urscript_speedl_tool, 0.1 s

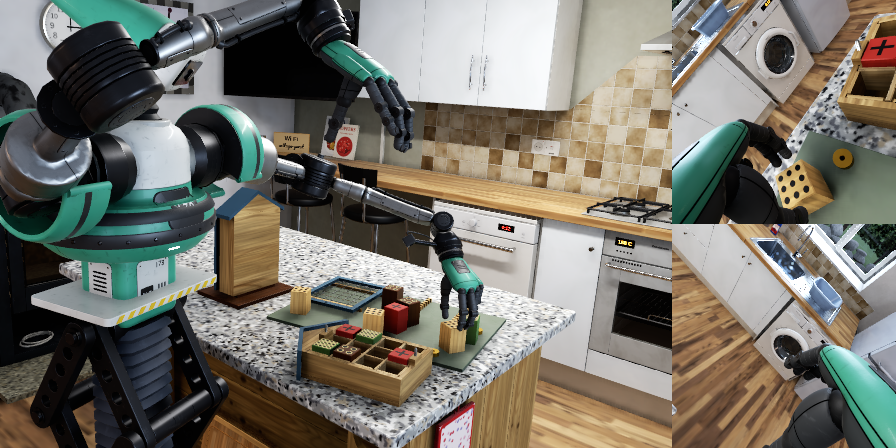R 48 82 899, 0 100 0, 89 0 -46, 96, tips 15 -12 123, 21 106 124, 4 106 125, -13 107 122, -28 104 102. L 295 524 1336, -1 100 0, -42 0 91, 53, tips 15 -12 125, 24 -80 126, 6 -79 126, -10 -40 66, -22 -39 59. Base. Camera 608, 1 23 97, 100 -5 0

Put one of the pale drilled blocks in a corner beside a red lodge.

speedl(in_tool([0.000, 0.000, 0.000, 0.00, 0.00, 0.00]), a=5) # right
rq_move(0) # right
set_thumb([0.000, 0.000, 0.000]) # right
set_index([0.000, 0.000, 0.000]) # right
set_middle([0.000, 0.000, 0.000]) # right
set_ring([0.000, 0.000, 0.000]) # right
set_little([0.000, 0.000, 0.000]) # right
speedl(in_tool([-0.005, -0.005, 0.034, 0.00, 0.00, 0.00]), a=5) # left
rq_move(136) # left
set_thumb([0.000, -0.012, 0.000]) # left
set_index([0.000, 0.026, 0.000]) # left
set_middle([0.000, 0.017, 0.000]) # left
set_ring([0.000, 0.000, 0.000]) # left
set_little([0.000, 0.000, 0.000]) # left
set_base([0.000, 0.000, 0.00])
